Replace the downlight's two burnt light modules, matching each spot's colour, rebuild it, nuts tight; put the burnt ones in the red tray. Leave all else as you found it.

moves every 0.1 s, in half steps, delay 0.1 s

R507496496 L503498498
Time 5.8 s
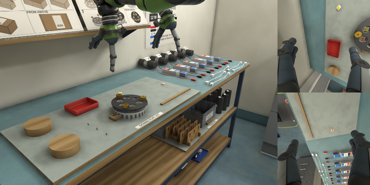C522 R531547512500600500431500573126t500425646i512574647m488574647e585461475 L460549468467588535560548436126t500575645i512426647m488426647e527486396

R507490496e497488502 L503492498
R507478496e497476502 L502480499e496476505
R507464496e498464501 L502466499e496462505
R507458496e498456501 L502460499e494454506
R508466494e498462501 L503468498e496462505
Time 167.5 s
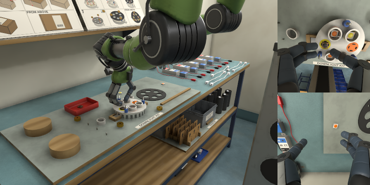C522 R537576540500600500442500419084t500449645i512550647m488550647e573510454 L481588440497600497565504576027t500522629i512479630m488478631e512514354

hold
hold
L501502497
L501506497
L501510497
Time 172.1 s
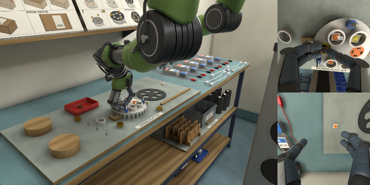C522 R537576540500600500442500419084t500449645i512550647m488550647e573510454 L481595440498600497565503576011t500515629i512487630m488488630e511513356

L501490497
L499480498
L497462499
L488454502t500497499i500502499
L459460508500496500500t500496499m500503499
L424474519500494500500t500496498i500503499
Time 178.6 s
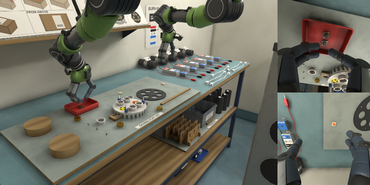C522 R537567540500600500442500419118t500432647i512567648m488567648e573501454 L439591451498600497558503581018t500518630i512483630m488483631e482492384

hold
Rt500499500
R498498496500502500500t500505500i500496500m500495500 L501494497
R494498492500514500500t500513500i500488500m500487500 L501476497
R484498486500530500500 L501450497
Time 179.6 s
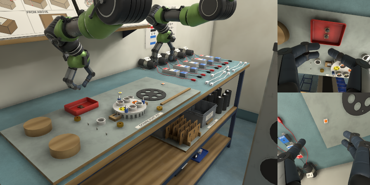C522 R530567535498600501412498452089t500446646i512554647m488551647e568500457 L439575448496600499567503574018t500518630i512483630m488483631e488496377

R444498453516608521500t500512494i500489497m500488492 L483480373508622523500
R444498453515608528500t500512489i500489493m500487487 L486494365504630529500
R444498453512606532500t500513486i500487487m500488487 L487498362500632534500
R446498454507606539500t500511489i500488486m500489491 L488500364494632539500
R446498454502604542500t500511493i500489490m500490496 L486500365486630541500
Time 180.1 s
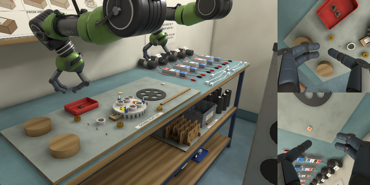C522 R517567526487598517404483524052t500465634i512536638m488532633e565499457 L435571423481597514598519500018t500518630i512483630m488483631e495501365

R446500454494604539500t500510498i500490496m500491499 L487500367474630532500
R444498457485604535500t500506500i500490499m500495500 L484500366462630522500
R442498458475606525500t500505500i500495500m500496500 L487500367453630509500
R440498459464606514500t500501499i500499499m500499499 L491502362450630499500
R438498460460606505500t500505498i500498499m500496499 L501500360452630491500
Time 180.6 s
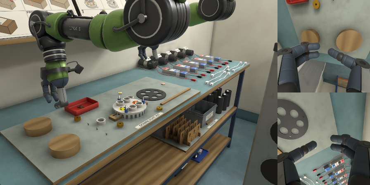C522 R506567518480595524452470582029t500476630i512523631m488522631e567500455 L431571397478596516555526420018t500518630i512483630m488483631e505504355

R438498460462606500500t500501500i500499500m500499500 L510500355459632486500
R439498457466608495500t500504498i500496499m500497499 L522500353466630482500
R441498456469608492500t500499501i500499501m500501501 L533500352474626480500
R439496457475610491500i500499500m500501500 L539500358481616485500
R439498457479610491500 L537498372487604493500
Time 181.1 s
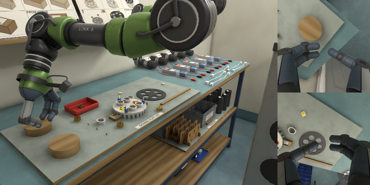C522 R493567509495599509522492597024t500479629i512521630m488520630e561497460 L434571368498600504471503404018t500518630i512483630m488483631e517505348

R439498457488610495500 L530500398491582500500
R439498457495610498500 L523498427495560503500
R441502456500610500500 L515500456496536502500
R442510458501608502500
R448532462502594504500
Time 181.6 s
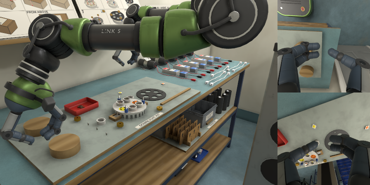C522 R481567500504600501584496555026t500478630i512521631m488521630e560498456 L439571351500600500430500429018t500518630i512483630m488483631e534503344

R457558470502576504500
R474582480502550504500
R486596491
R497600499
R501594502
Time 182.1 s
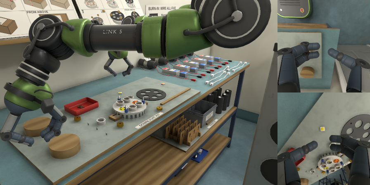C522 R474583495504600500599496515026t500478630i512521631m488521630e557498453 L439571351500600500429500430018t500518630i512483630m488483631e535502345

R503578501
R503558501
R502536499
hold
R502504499
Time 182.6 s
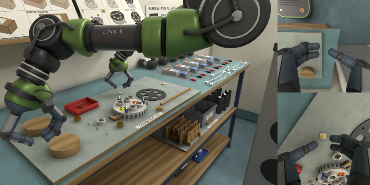C522 R474594495504600500599496515026t500478630i512521631m488521630e552495456 L439571351500600500429500430018t500518630i512483630m488483631e535502345

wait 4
R503498501
hold
hold
R504500498
R504504498
R504510500
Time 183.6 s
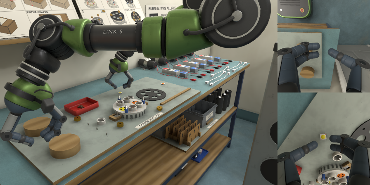C522 R474595496503600500599497515026t500478630i512521631m488521630e552495456 L439571351500600500429500430018t500518630i512483630m488483631e535502345

R503512501
R503512501
R503512501
R503512501
R503510501
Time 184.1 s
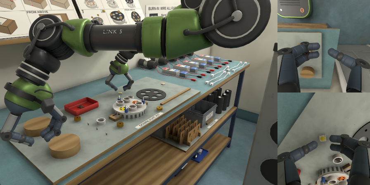C522 R475597496503600500599497515026t500478630i512521631m488521630e551494457 L439571351500600500429500430018t500518630i512483630m488483631e535502345

R503510501
R502510499
R502510499
R502510499
R502510499
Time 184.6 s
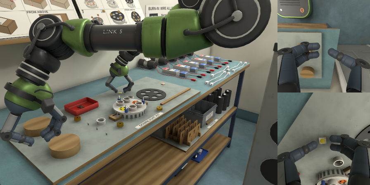C522 R475600496503600500599497515026t500478630i512521631m488521630e548492459 L439571351500600500429500430018t500518630i512483630m488483631e535502345

R502510499
R504510498
R502510499
R502508499
R504496498
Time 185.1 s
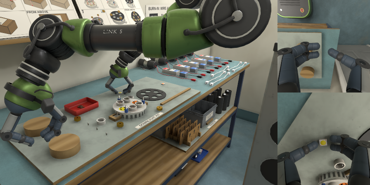C522 R474602496503600500599497515025t500479628i512521631m488521630e545490461 L440571351500600500429500430018t500518630i512483630m488483631e535502345

hold
hold
hold
R502498499t500499501
hold
